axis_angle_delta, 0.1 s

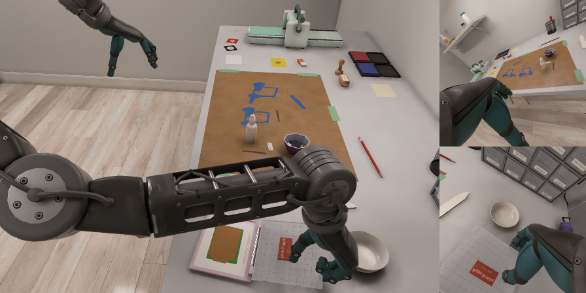R 550 -620 792, -26 27 -92, 65 -66 -38, 46, tips 15 17 124, 24 78 125, 7 77 126, -10 40 66. L 460 -4 947, 0 0 -100, -100 0 0, 96, tips 15 12 123, 21 -106 124, 4 -106 125, -13 -107 122. Base. Camera 211 -848 1336, 42 68 -60, 86 -51 2

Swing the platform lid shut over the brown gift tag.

right position: -0.4 0.5 2.1; rotation: 0.42 0.64 0.65 0.1; gripper: 4.4; thumb: 0.0 0.0 0.0; index: 0.0 -0.2 0.0; middle: -0.1 -0.1 -0.1; ring: 0.0 0.0 -0.1
left position: 0.0 0.0 0.0
